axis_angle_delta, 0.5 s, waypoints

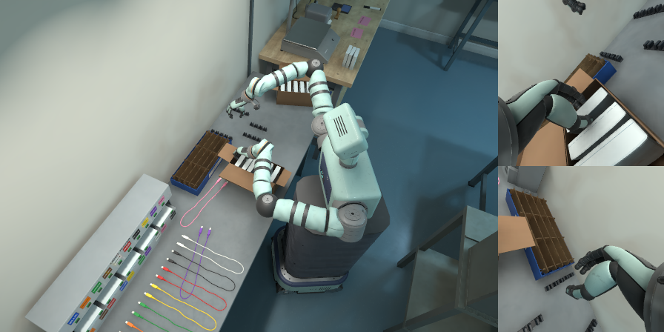R 462 -425 202, 0 0 -100, 100 -5 0, 32, tips 13 17 105, 20 62 106, 5 62 105. L 441 -230 103, 10 -6 -99, -85 51 -12, 18, tips 12 -25 104, 20 -56 105, 5 -56 105. Base. Camera 492 697 1348, -6 -58 -81, -100 5 3

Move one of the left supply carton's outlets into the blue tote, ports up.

right position: 0.0 0.0 0.0; gripper: 3.2; thumb: 0.0 0.0 0.0; index: 0.0 0.0 0.0; middle: 0.0 0.0 0.0
left position: 0.2 -0.1 0.3; rotation: 0.53 0.82 -0.22 1.2; gripper: 0.3; thumb: 0.1 -1.5 -0.5; index: -0.1 0.7 -0.2; middle: 0.0 0.8 -0.3
